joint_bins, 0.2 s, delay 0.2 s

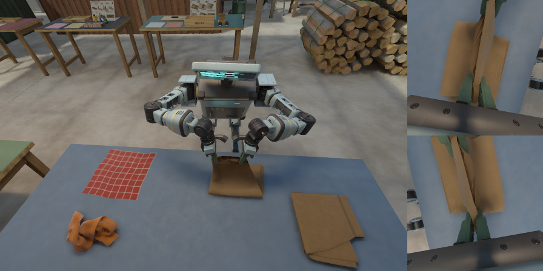R joints 135 29 -90 97 -81 75 -23, 552 -54 955, 16 29 -94, 99 -1 17, 7. L joints 122 31 -73 99 88 -88 -24, 551 76 952, 17 -28 -95, -98 2 -19, 12. Torso joints 325. Base. Camera 1132 -52 1736, -69 -7 -72, -6 100 -4

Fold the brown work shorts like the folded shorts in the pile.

128 130 127 136 123 125 134 15 127 131 128 137 124 131 132 15 128 128 128 128
